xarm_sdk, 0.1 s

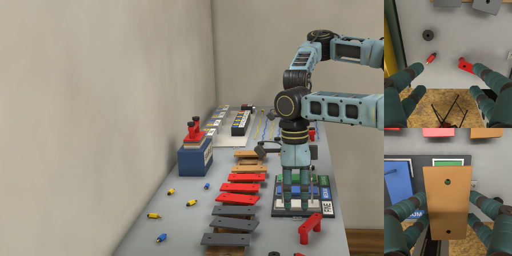R 387 -96 108, 0 0 -100, 2 -100 0, 50, tips 19 -33 131, 19 34 131, -19 34 131, -19 -33 131. L 385 363 133, 0 0 -100, 1 -100 0, 65, tips 19 40 131, 19 -41 131, -19 -41 131, -19 40 131. Base. Camera 366 1543 596, 20 -95 -24, -98 -19 -6
right.set_servo_cartesian([386.6, -95.5, 108.2, 179.9, 0.0, 1.0])
right.set_gripper_position(384)
right.move_thumb(18.6, -33.1, 130.5)
right.move_index(18.6, 33.5, 130.7)
right.move_middle(-18.6, 33.7, 130.8)
right.move_ring(-18.6, -32.9, 131.0)
left.set_servo_cartesian([384.7, 363.4, 133.2, 179.9, 0.1, 0.5])
left.set_gripper_position(492)
left.move_thumb(18.5, 40.2, 130.6)
left.move_index(18.6, -40.6, 130.9)
left.move_middle(-18.6, -40.6, 130.9)
left.move_ring(-18.6, 40.4, 131.0)
base.move(0.0, 0.0, 0.0)

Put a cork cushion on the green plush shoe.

right.set_servo_cartesian([386.6, -95.6, 100.2, 180.0, 0.0, 1.0])
right.set_gripper_position(270)
right.move_thumb(18.5, -20.9, 128.3)
right.move_index(18.6, 12.9, 126.1)
right.move_middle(-18.6, 13.0, 126.7)
right.move_ring(-18.6, -13.1, 126.4)
left.set_servo_cartesian([384.9, 363.9, 132.9, 180.0, 0.1, 0.5])
left.move_thumb(18.5, 40.0, 130.6)
left.move_index(18.6, -40.4, 130.9)
left.move_middle(-18.6, -40.3, 130.9)
left.move_ring(-18.6, 41.3, 131.0)
